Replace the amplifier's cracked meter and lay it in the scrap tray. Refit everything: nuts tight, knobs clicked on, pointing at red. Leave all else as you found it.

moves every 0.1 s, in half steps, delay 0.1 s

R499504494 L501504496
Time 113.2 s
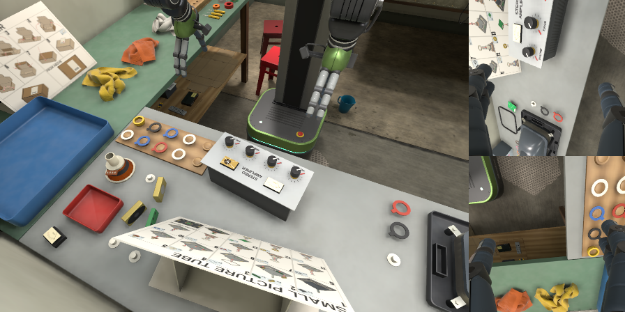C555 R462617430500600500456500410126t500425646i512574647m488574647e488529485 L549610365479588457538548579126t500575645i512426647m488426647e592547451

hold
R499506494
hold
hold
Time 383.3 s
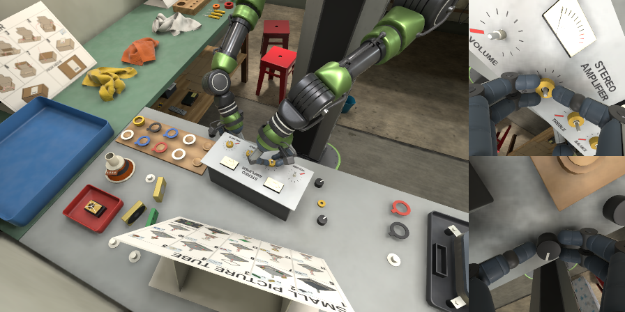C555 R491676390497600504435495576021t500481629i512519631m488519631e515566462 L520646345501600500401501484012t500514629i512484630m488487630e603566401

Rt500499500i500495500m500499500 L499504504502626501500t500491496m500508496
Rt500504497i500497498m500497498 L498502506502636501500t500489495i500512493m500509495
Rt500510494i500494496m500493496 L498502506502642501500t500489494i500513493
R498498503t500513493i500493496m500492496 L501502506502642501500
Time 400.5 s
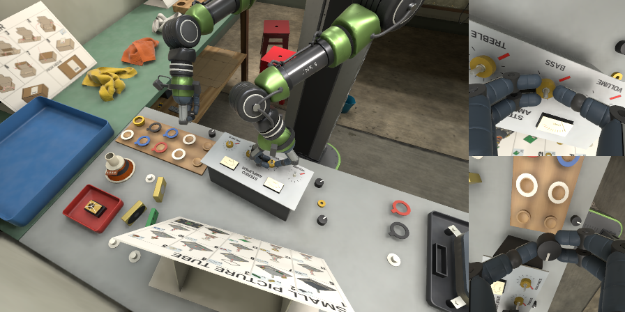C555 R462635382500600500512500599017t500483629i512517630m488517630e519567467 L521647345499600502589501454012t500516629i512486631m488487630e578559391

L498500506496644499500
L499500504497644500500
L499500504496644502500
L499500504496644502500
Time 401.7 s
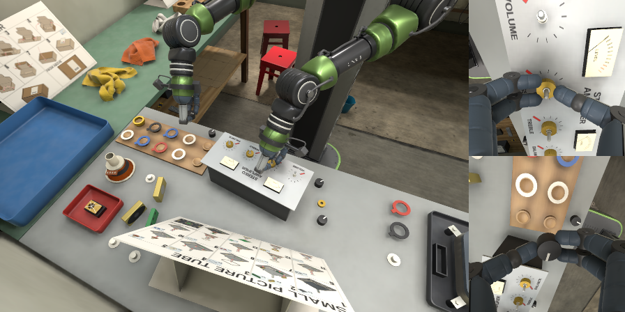C555 R462635382500600500512500599017t500483629i512517630m488517630e518567467 L520647345501600500436500423012t500516629i512486631m488488630e603566402

Lt500496498i500503498m500502499
L499500504500498500500t500499499i500502499m500501499
L499500504500490500500t500501500i500500499m500500499
L499502504500458500500t500502500i500498500m500498500
L500502503500424500500t500503500i500496500m500496500
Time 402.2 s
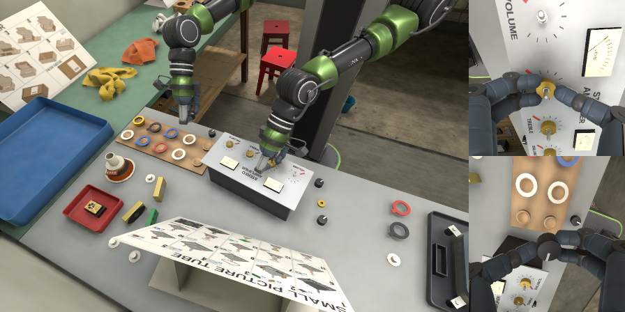C555 R462635382500600500512500599017t500483629i512517630m488517630e518567467 L520647345500600500438500421014t500517630i512485631m488487630e602566402

L500502503500394500500t500504499i500495500m500495500
L500500500498376499500t500505499i500495499m500494500
L499500502498368499500t500505499
L499498502498362499500t500503500
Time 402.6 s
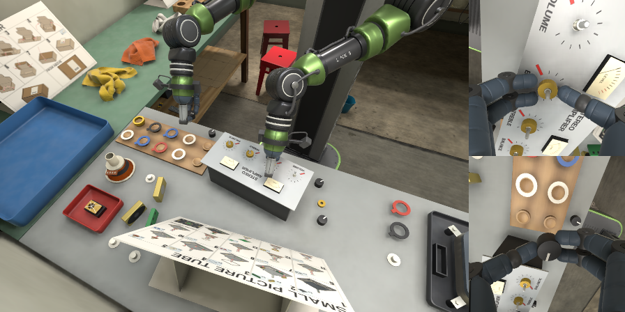C555 R462635382500600500512500599017t500483629i512517630m488517630e518567467 L521647345500600501494501400024t500522629i512480631m488481630e594565399

L499498502498362499500t500500501m500498500
L499498502498362499500t500498501
L499500504500362497500
L499500504501362498500
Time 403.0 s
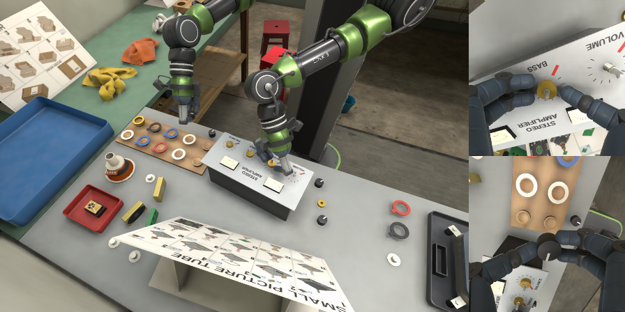C555 R462635382500600500512500599017t500483629i512517630m488517630e518567467 L521647345499600500568501426027t500523630i512479630m488479630e581561393

L499500504501362498500
L500500503501362498500
L501500506501362498500
L501500506503362500500
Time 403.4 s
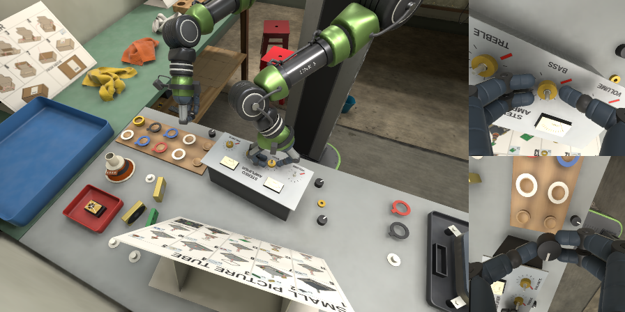C555 R462635382500600500512500599017t500483629i512517630m488517630e518567467 L520647345499600499600501498026t500522630i512479630m488479630e572555385

L501500506503362500500
L500500503502362501500
L500500503500362500500
L500500503500364500500
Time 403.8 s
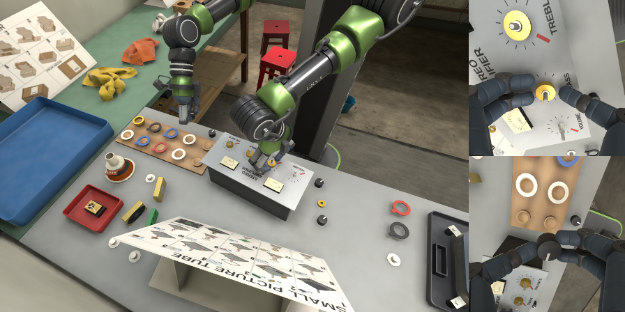C555 R462635382500600500512500599017t500483629i512517630m488517630e519567467 L520647346500600499570501571026t500522630i512479630m488479630e573554380

L499500504500364500500
L499500504502362501500
L499500504502362501500
L500500503500362503500
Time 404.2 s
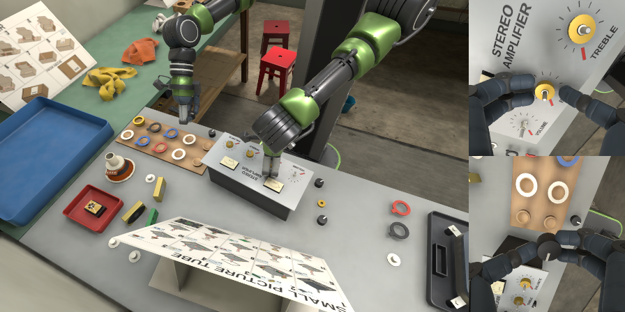C555 R462635382500600500512500599017t500483629i512517630m488517630e519567467 L520647346501600500498500600026t500522630i512479630m488479630e583559383

L499500502499362502500
L499500502499362502500
L499500502499362502500
L500502503499362502500
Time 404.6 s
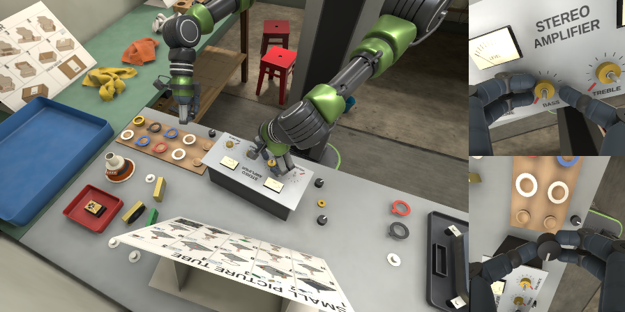C555 R462635382500600500512500599017t500483629i512517630m488517630e518567467 L520647346501600500426500567026t500522630i512479630m488479630e594564392

L500502503497366500500
L499502502497372500500
L499500502496392502500
L496500502496432502500
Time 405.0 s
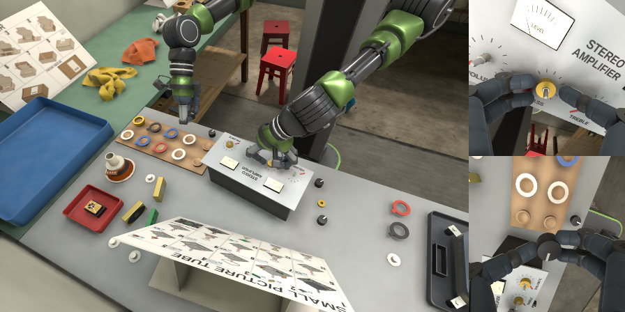C555 R462635382500600500512500599017t500483629i512517630m488517630e518567467 L520647345501600501400501496026t500522630i512479630m488479630e602566400

L498500503496468502500
hold
hold
hold
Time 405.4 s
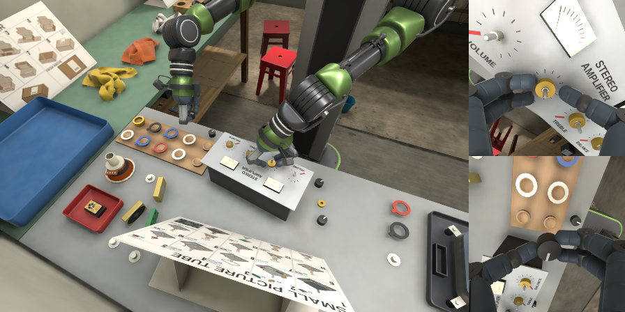C555 R462635382500600500512500599017t500483629i512517630m488517630e518567467 L520647345500600500403500474026t500522630i512479630m488479630e603566401

L499500504500502500500t500497500i500502500m500502500
L499500504500504500500t500495500i500505500m500505500
L498500503500506500500t500495500
L499500502500506500500t500495500i500505500m500505500
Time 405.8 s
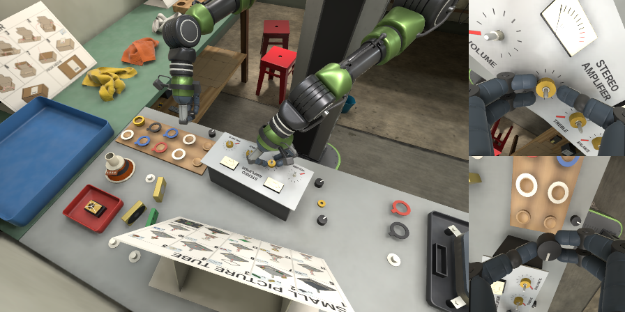C555 R462635382500600500512500599017t500483629i512517630m488517630e518567467 L520647346500600500403500476018t500518630i512482630m488482630e603566401

L499502502498506499500t500495500i500505500m500505500
L500502503500510500500t500497500i500499500m500505500
L499502504500528500500t500500499i500499500m500505501
L501502506500552500500t500497498i500502499m500501499
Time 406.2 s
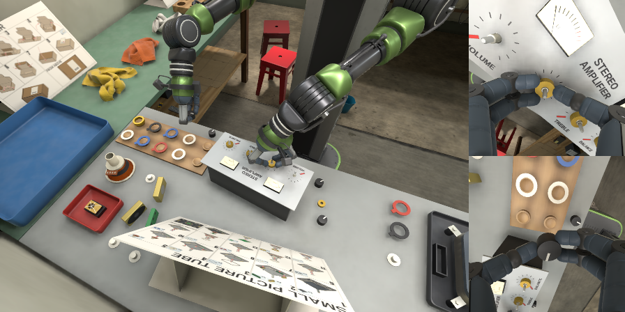C555 R462635382500600500512500599017t500483629i512517630m488517630e518567467 L520647345500600500401500483014t500516630i512483631m488487631e603566401

L499502504500586500500t500494497i500505498m500502498
L500502503500614500500t500493497i500506498m500502498
L499500504500634500500t500492496m500503498
L499500504500640500500i500506498m500504498
